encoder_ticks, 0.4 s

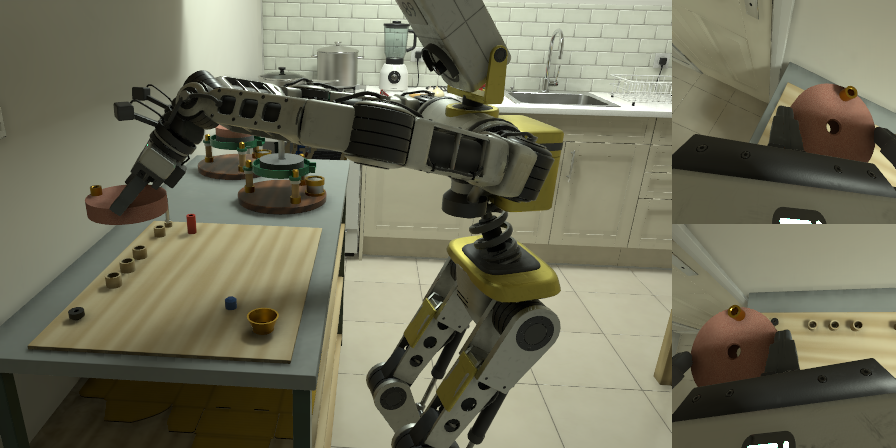R joints 97 -5 -80 40 -124 74 49, 691 7 262, 66 -4 -75, -4 -100 2, 0. L joints 109 22 -104 63 80 -61 -135, 694 152 264, 66 0 -75, -1 -100 -1, 0. Torso joints 387. Base. Camera 526 1049 575, -19 -91 -37, -98 19 2
3156,1986,1138,2503,642,2890,2603,0,3283,2301,861,2764,2958,1358,513,0,387,0,0,2048

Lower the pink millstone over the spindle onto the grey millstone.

3163,1978,1143,2496,645,2885,2599,0,3286,2303,871,2762,2966,1364,500,0,387,0,0,2048
